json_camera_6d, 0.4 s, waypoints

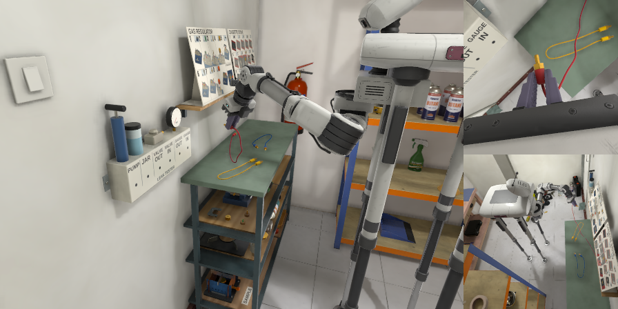R -4 -110 1118, -31 66 69, 78 -23 58, 14. Base. Camera 1392, 1 -93 -38
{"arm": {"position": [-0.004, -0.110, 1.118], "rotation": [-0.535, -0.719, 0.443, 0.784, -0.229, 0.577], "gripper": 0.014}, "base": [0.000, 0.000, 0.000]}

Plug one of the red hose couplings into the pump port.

{"arm": {"position": [-0.073, -0.034, 1.007], "rotation": [-0.668, -0.667, 0.330, 0.637, -0.283, 0.717], "gripper": 0.000}, "base": [0.000, 0.000, 0.000]}
